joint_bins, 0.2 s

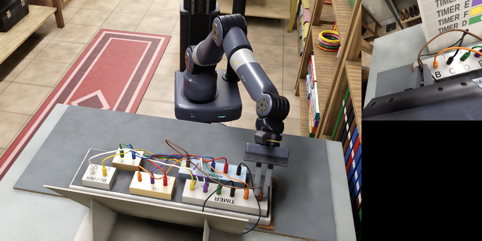R joints -15 50 44 -26 47 38, 789 115 214, 68 -16 -71, -22 -98 1, 11. Torso joints 296. Base. Camera 1468 -109 1022, -77 2 -64, 2 100 1

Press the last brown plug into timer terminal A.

128 128 127 128 129 128 60 128 128 128 128
